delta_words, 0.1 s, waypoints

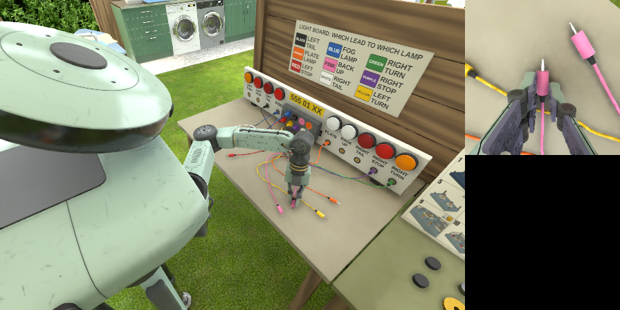R 232 719 521, 2 98 -21, -95 9 31, 13. Base. Camera 1559, -1 68 73, 100 1 0

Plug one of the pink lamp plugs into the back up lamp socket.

R right 3 up 27 away 5 tipaway 0 close 13 B500499500
